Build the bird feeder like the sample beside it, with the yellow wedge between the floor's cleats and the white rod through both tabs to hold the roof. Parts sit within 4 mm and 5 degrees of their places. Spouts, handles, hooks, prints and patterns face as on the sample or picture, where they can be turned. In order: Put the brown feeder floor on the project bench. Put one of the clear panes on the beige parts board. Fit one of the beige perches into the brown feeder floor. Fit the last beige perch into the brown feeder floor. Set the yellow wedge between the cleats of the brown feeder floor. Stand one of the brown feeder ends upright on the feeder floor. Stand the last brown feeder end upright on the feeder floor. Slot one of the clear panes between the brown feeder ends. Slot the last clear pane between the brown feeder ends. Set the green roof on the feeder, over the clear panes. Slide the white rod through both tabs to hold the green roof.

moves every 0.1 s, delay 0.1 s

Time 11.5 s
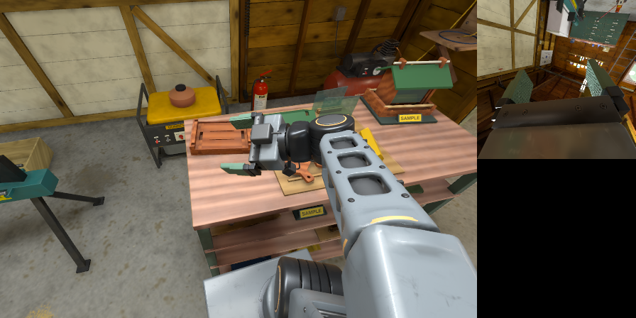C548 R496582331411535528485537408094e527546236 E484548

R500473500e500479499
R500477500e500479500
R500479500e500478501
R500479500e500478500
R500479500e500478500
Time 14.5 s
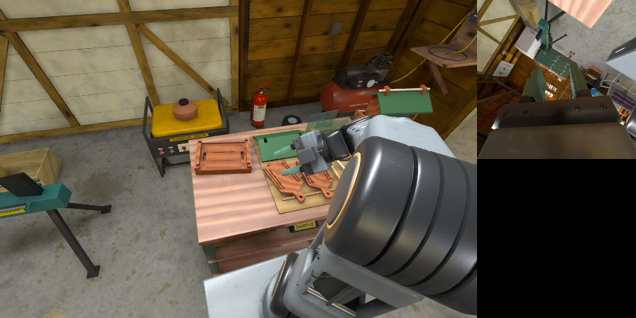C548 R531611344426565517538561431038e533538271 E484548

R536527520510490486500
R536527520511490486500
R535527521511490486500
R536527521511490485500
R536526522511490485500
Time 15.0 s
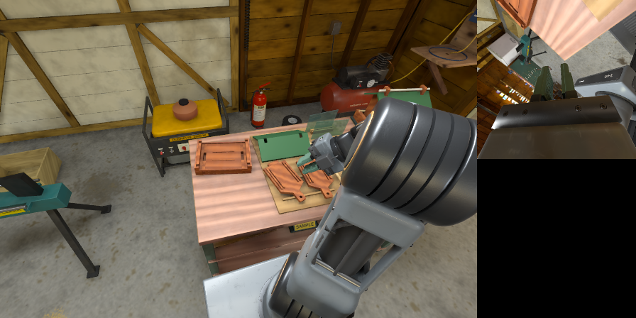C548 R550625354440578517565560452017e542540286 E484548

R536526523511491486500
R536526524511491486500
R536526525510490486500
R535525525510490486500
R534525526511490486500
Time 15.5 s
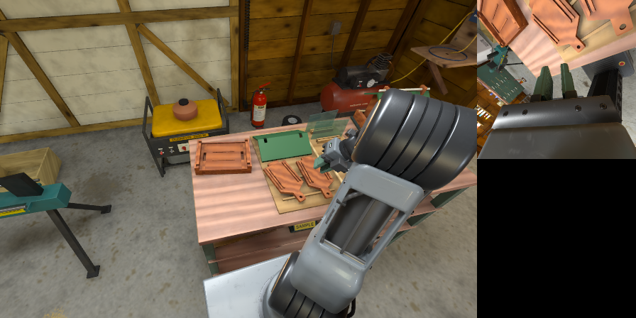C548 R569639366457587524585548477017e552546299 E484548

R534525526511490486500
R533525526511491486500
R533525526511491486500
R532525526511491486500
R531525526511490485500
